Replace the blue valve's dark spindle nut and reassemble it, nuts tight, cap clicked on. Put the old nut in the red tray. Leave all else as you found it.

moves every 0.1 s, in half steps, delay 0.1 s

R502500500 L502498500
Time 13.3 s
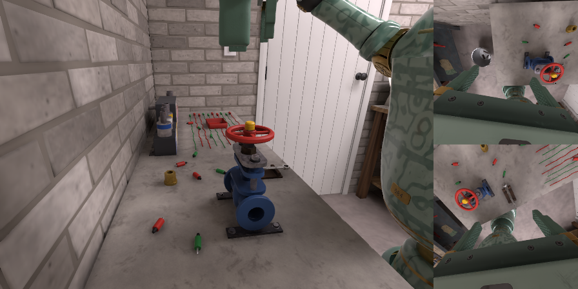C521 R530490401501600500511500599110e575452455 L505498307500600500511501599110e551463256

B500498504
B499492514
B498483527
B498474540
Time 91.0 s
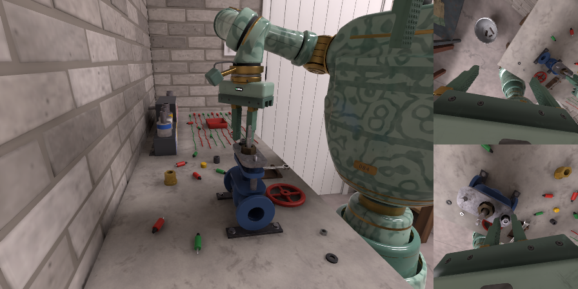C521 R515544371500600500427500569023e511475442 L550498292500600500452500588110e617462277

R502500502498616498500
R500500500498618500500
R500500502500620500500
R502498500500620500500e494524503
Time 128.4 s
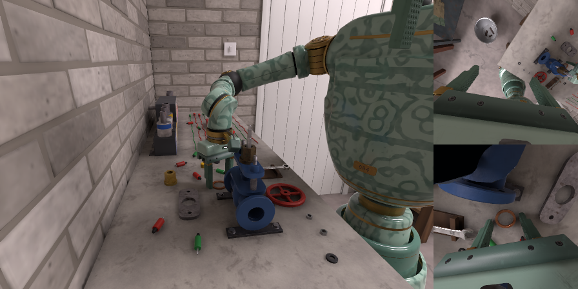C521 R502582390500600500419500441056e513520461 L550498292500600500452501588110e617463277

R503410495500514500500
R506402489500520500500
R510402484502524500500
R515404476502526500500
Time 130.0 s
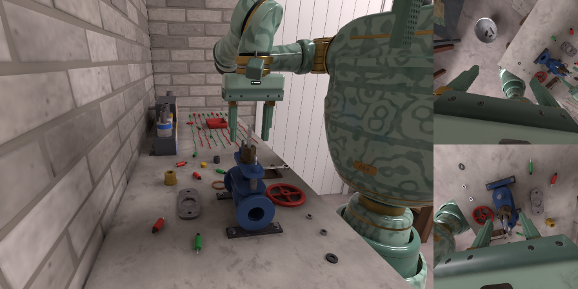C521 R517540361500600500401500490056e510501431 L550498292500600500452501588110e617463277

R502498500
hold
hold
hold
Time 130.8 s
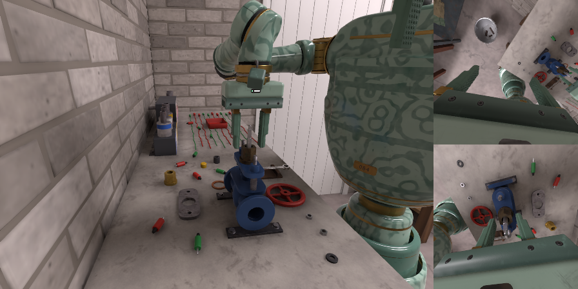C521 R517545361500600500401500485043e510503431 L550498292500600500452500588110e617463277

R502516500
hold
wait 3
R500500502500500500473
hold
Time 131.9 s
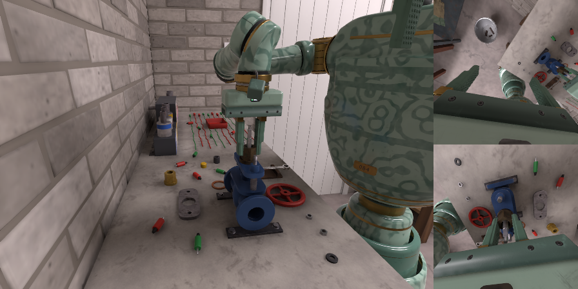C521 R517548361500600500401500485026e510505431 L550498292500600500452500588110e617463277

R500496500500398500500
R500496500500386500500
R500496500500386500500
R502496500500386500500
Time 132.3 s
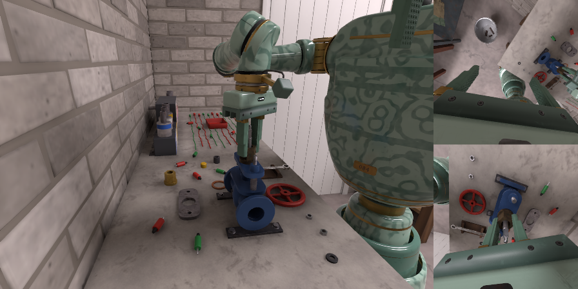C521 R517548361500600500431500427026e510500432 L550498292500600500452501588110e617463277

R502496500500386500500
R502496500502388502500
R502496500502388502500e502480498
R502496502500386502500
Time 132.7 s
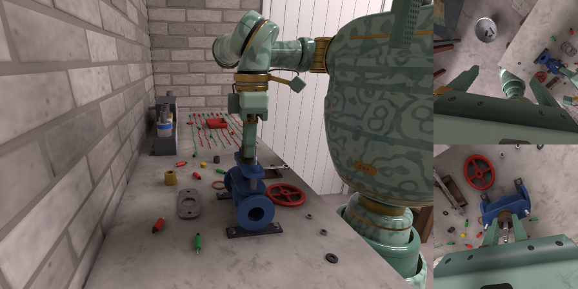C521 R517547360500600500510500400026e510494432 L550498292500600500452501588110e617463277

R502496502500386502500
R502496502502388502500
R502496502500388502500
R500496502500386502500
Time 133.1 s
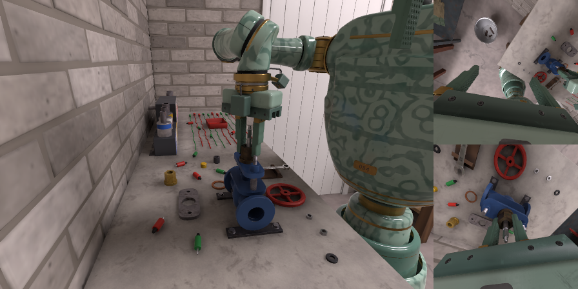C521 R517547360501600500582499442026e510490432 L550498292500600500452501588110e617463277

R500496502500386502500
R500496502500388502500
R500496502500388502500
R500496502500388502500
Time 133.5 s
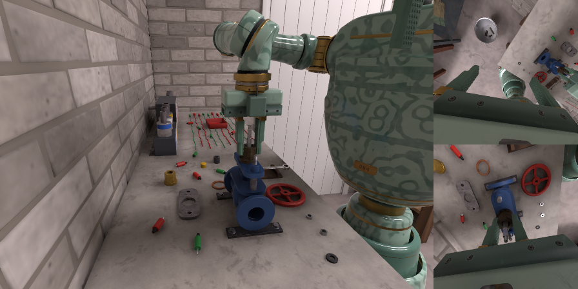C521 R517547360501600500594499534026e511484432 L550498292500600500452500588110e617463277

R500496502500386502500
R498496502500386502500
R498496502500388502500
R498496502498388502500
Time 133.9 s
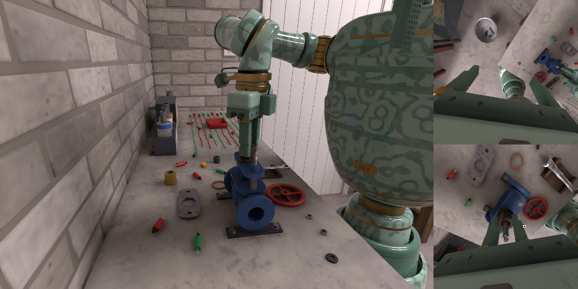C521 R517547360501600500537499593026e511480431 L550498292500600500452500588110e617463277

R498496502498386502500
R498496502498386502500
R498496500498388502500
R498496500498388502500
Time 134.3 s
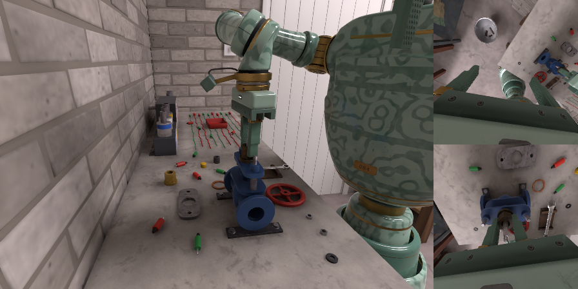C521 R517547360501600501454500589026e512477431 L550498292500600500452500588110e617462277

R498496500500412502500
R498496500498456500500
hold
hold
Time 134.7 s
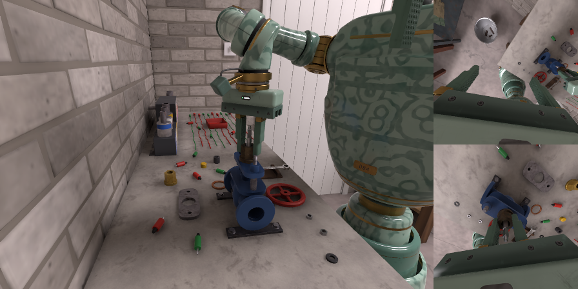C521 R517547361500600500417500555026e513476431 L550498292500600500452500588110e617463277

hold
hold
R498496500498502500516
hold
hold
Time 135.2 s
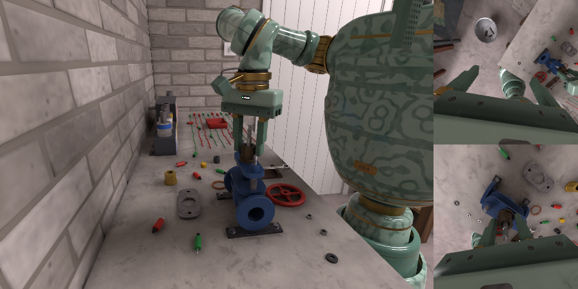C521 R517547360500600500416500555042e513476431 L550498292500600500452500588110e617462277

hold
R502500500500528500500
R502502500500574500500
R502502502500606500500
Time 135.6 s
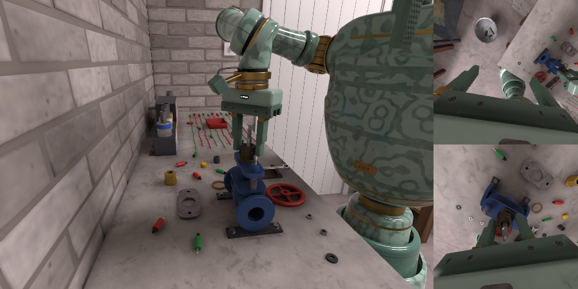C521 R517547360500600500426500568042e512476431 L550498292500600500452500588110e617463277

R502500502500618500500e495518505
R500498500500620500500
R500500500498620500500
R502500500498618500500
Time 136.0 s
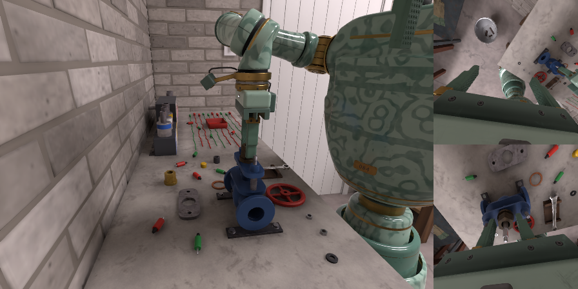C521 R517547360500600500505500600042e512479432 L550498292500600500452500588110e617463277

R502498500500618500500
R502500502500620500500
R502500500498618500500
R500498500498618500500
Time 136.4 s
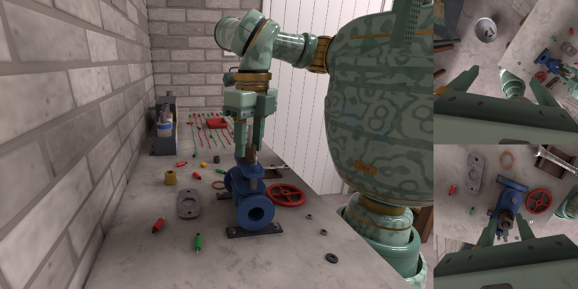C521 R517547360500600500581500558042e511482432 L550498292500600500452500588110e617463277

R500498502500620500500e496524501
R500500502500620500500
R500500500500618500500
R502498500500618500500
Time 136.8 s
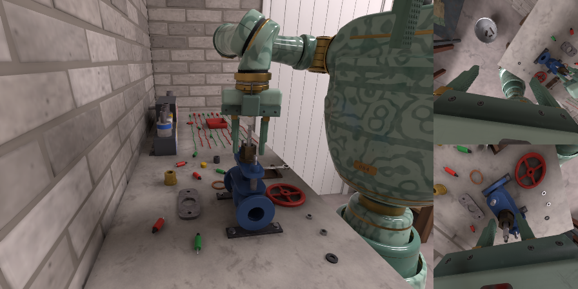C521 R517547360500600500596500473042e510487432 L550498292500600500452500588110e617463277

R502498500498618500500
R500500502498618500500
R500500502500620500500
R502500500500620500500
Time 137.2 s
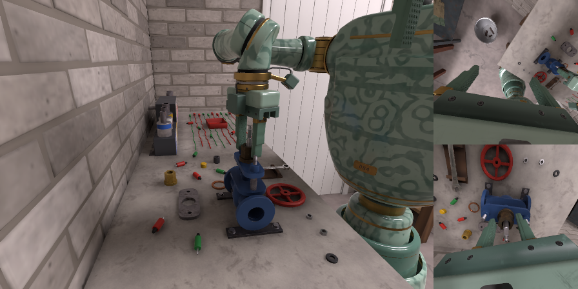C521 R517547361500600500539500408042e510492433 L550498292500600500452500588110e617463277

R502500500500618500500
R502500502500618500500e500532498
R500498502500618500500
R500498500500618500500
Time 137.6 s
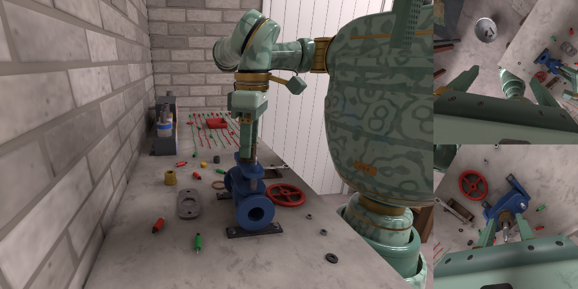C521 R517547361500600500452500412042e510497432 L550498292500600500452500588110e617463277

R500500500500618500500
R502500502500618500500
R502500502498620500500
R500498500498620500500
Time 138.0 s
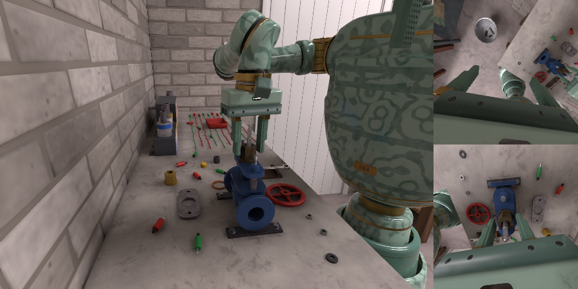C521 R517547361500600500402500483042e510503431 L550498292500600500452500588110e617463277

R500498500500618500500e507534491
R502500500500590500500
R502500500500544500500
hold
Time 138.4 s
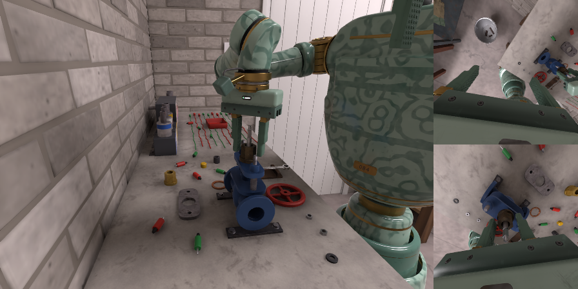C521 R517547361500600500417500555042e511510430 L550498292500600500452500588110e617463277

hold
hold
hold
R500500502500500500473
hold
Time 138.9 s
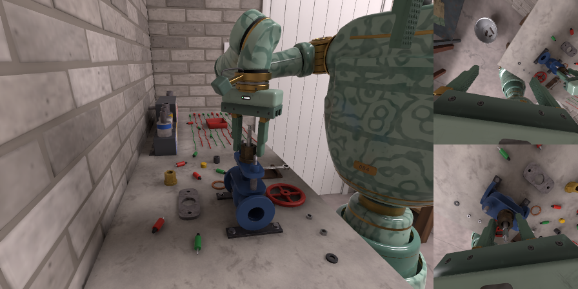C521 R517547361500600500417500555042e511510430 L550498292500600500452500588110e617463277

hold
hold
R500498502500474500500
R500498502500430500500
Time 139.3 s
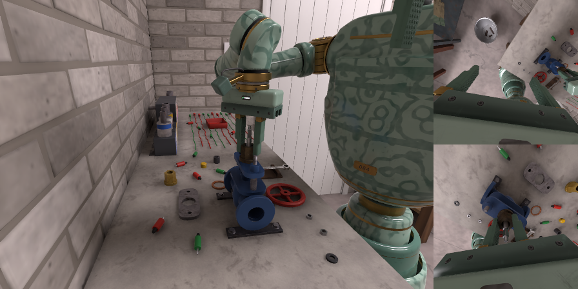C521 R517547361500600500415500553026e511510430 L550498292500600500452500588110e617463277

R500498502500400500500
R500498502500390500500
R500498502502388502500
R500498502502386502500
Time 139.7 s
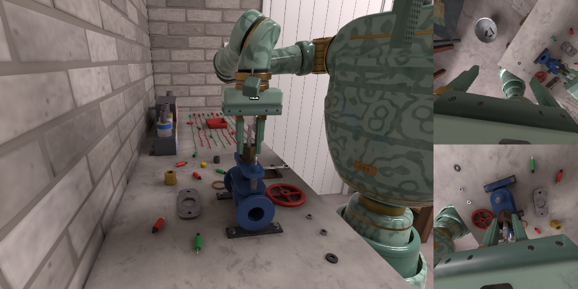C521 R517547361500600500401500483026e510505431 L550498292500600500452500588110e617463277

R500498502502388502500e498476502
R500498502502388502500
R500498502500388502500
R500498502500390502500
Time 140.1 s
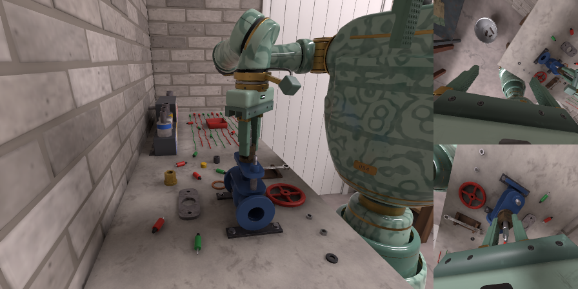C521 R517547360501600499448500415026e510500432 L550498292500600500452501588110e617463277

R500498502500390502500
R500498502500388502500
R500498502500388502500
R500498502500390502500
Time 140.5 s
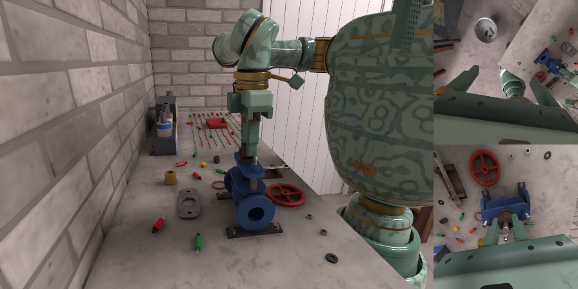C521 R517547360501600500528500404026e510494432 L550498292500600500452500588110e617463277

R500496500500390502500
R500496500500388502500
R500498502500388502500
R500498502498388502500
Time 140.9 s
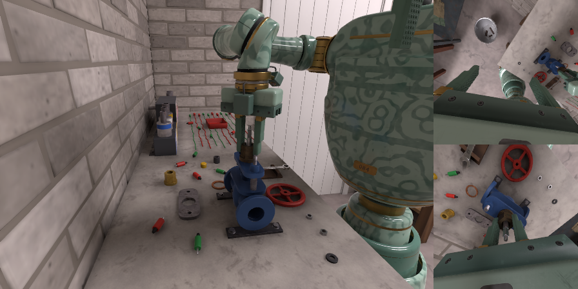C521 R517547360501600500590499457026e510489432 L550498292500600500452501588110e617463277

R500496502498390502500
R500496500498390502500
R500496500498388502500
R500496500498388502500
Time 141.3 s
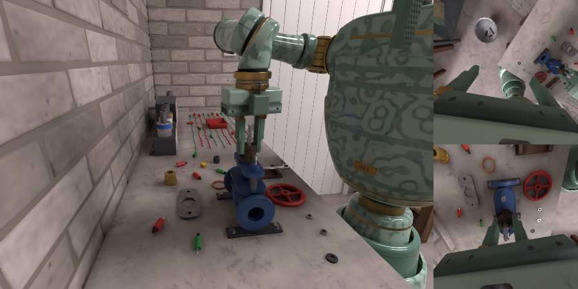C521 R517546360501600501593499538026e511484432 L550498292500600500452501588110e617463277

R500496502498388500500
R500496502498388500500
R500496502498390500500
R500496502500390500500
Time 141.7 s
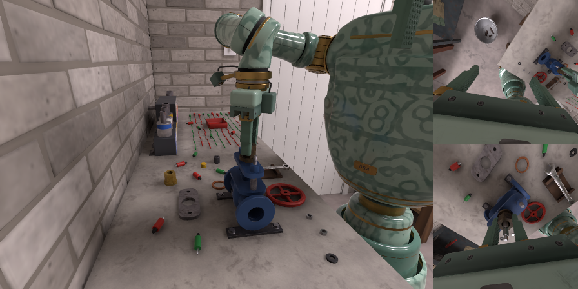C521 R517546360500600501523499597026e512479432 L550498292500600500452500588110e617463277

R500496502500388500500
R500496502500388500500
R500496502500390500500
R500496502500390500500
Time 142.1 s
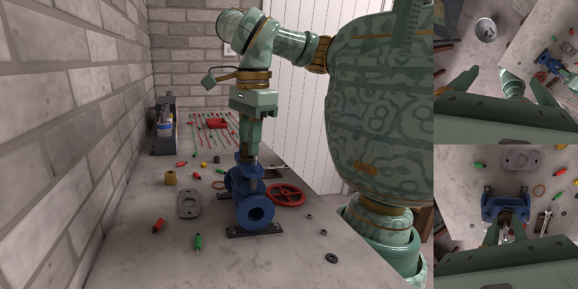C521 R517546360500600500452500588026e512477431 L550498292500600500452500588110e617463277

R500496502500414500500
R500498502500458500500
hold
hold
